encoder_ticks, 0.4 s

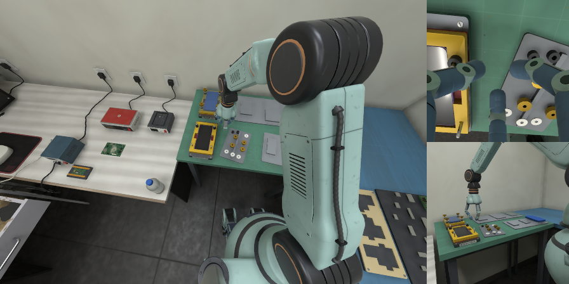R joints -16 32 97 -3 42 142, 485 147 899, 0 1 -100, -55 -84 -1, 29, tips 0 -23 146, 19 11 147, -20 11 147. Torso joints 271. Base. Camera 39 210 1503, 49 0 -87, -1 -100 0
1864,2413,3157,2015,2530,3658,29,0,-23,146,19,11,147,-20,11,147,271,0,0,2048

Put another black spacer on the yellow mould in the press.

1914,2430,3192,2018,2480,3679,29,0,-23,146,19,11,147,-20,11,147,271,0,0,2048
